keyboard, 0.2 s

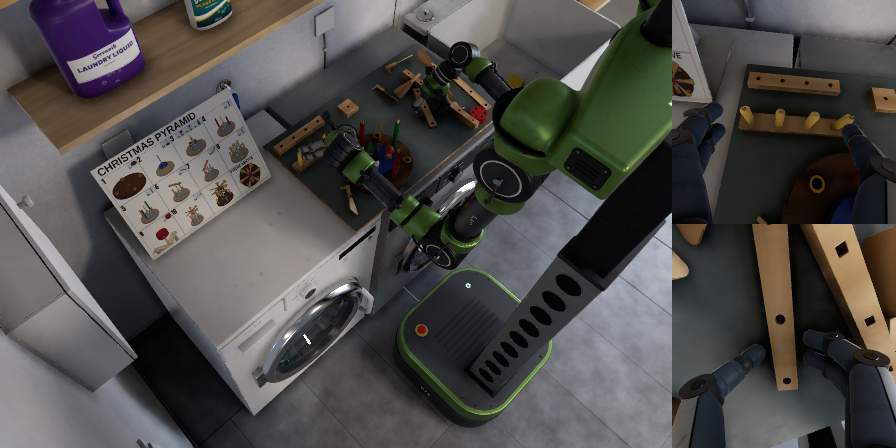R 318 1319 1206, 0 100 0, 97 0 26, 38, tips 0 -28 146, 12 27 146, -12 27 146. L -25 1223 1009, -48 71 52, 73 0 68, 120, tips 0 69 146, 12 -68 147, -12 -68 146. Base. Camera 2198, 1 86 51, 100 -1 0

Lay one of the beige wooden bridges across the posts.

R> x16 thumb 0 11 0 index 0 -10 0 middle 0 -10 0
